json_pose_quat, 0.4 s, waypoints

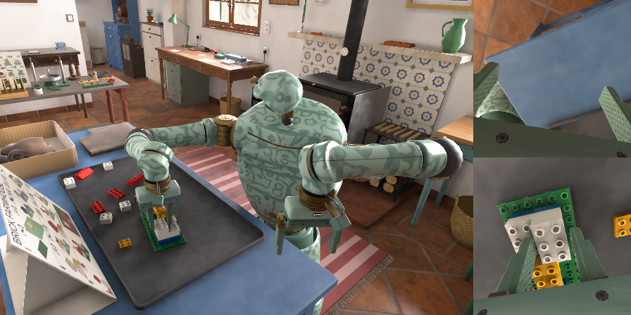R 561 -219 76, 0 0 -100, 81 -58 1, 38. L 568 196 183, 1 0 -100, 53 -85 1, 110. Base. Camera 1105 281 664, -80 -39 -46, -46 89 4
{"right": {"position": [0.561, -0.219, 0.076], "rotation": [0.003, 0.890, 0.456, 0.000], "gripper": 0.038}, "left": {"position": [0.568, 0.196, 0.183], "rotation": [0.004, 0.961, 0.278, 0.004], "gripper": 0.110}, "base": [0.000, 0.000, 0.000]}

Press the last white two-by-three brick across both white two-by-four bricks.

{"right": {"position": [0.557, -0.245, 0.102], "rotation": [0.003, 0.910, 0.415, 0.000], "gripper": 0.065}, "left": {"position": [0.568, 0.196, 0.182]}}
